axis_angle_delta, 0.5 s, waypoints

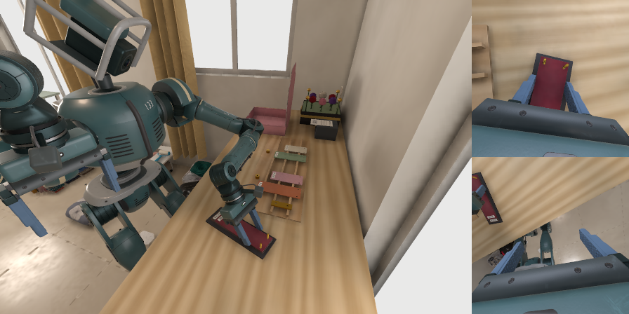R 321 -241 304, 0 0 -100, 0 -100 0, 110. L 497 57 24, 51 -4 -86, -6 -100 1, 57. Base. Camera 699 -300 563, -49 68 -54, 82 57 -3

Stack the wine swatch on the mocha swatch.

left position: 0.0 0.0 0.0; rotation: -0.43 -0.83 -0.35 0.1; gripper: 7.2
